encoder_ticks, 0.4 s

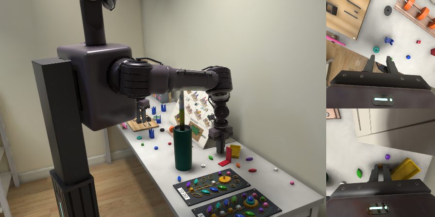R joints 81 15 -114 59 -63 6 58, 568 -126 818, 0 0 -100, 98 -20 0, 12. L joints 99 66 -117 121 -72 -6 -29, 378 277 918, 0 -1 -100, 15 -99 1, 34. Torso joints 780. Base. Camera -333 -903 1460, 56 76 -33, 79 -60 -5
2975,2219,750,2717,1331,2116,2713,12,3170,2800,721,3422,1233,1974,1719,34,780,0,0,2048

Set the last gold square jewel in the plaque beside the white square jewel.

3028,2314,786,2881,1283,2080,2765,0,3171,2801,721,3424,1232,1973,1721,34,780,0,0,2048
